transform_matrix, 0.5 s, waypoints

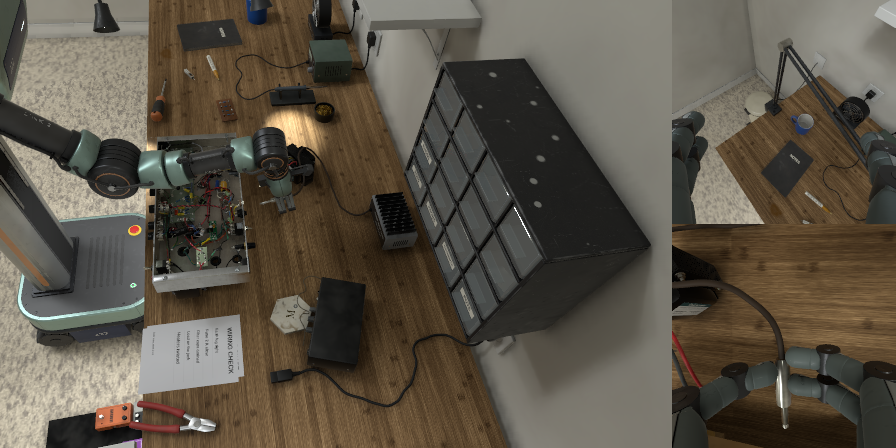R 656 -256 112, 16 17 -97, 10 -98 -16, 6, tips 0 -13 130, 12 9 132, -12 10 131. L 429 605 612, 51 52 -69, 73 -68 3, 126, tips 0 75 145, 12 -74 147, -12 -74 147. Camera 536 -969 1056, 20 54 -82, 97 -21 11
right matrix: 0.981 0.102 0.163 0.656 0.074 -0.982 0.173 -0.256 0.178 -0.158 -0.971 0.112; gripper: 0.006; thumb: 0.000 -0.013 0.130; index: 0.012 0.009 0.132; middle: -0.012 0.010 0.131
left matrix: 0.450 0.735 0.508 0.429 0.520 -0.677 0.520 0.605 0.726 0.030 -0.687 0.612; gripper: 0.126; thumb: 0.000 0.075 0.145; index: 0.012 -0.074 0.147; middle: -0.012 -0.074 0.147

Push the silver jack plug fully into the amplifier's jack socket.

right matrix: 0.993 -0.022 0.113 0.636 -0.050 -0.964 0.260 -0.261 0.103 -0.264 -0.959 0.113; gripper: 0.000; thumb: 0.000 0.009 0.111; index: 0.012 -0.015 0.112; middle: -0.012 -0.006 0.121
left matrix: 0.449 0.735 0.507 0.429 0.519 -0.677 0.522 0.605 0.727 0.029 -0.686 0.612
